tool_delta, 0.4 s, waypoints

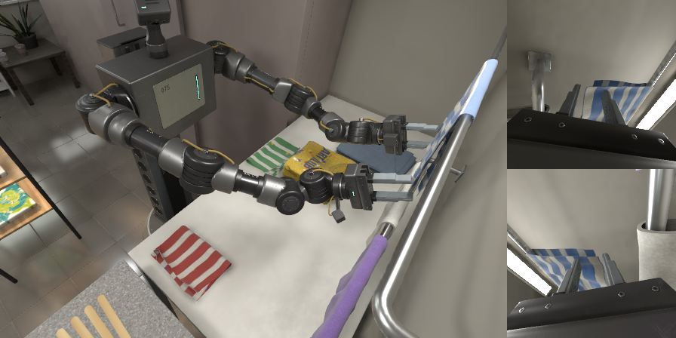R 351 436 378, 80 -45 -39, 41 89 -20, 40. L 504 443 571, 64 -45 -62, -32 -89 31, 40. Base. Camera 1649, 3 72 70, 100 -4 0

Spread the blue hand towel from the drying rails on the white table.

R501496504504500499491 L500506508495500500491 B500500500
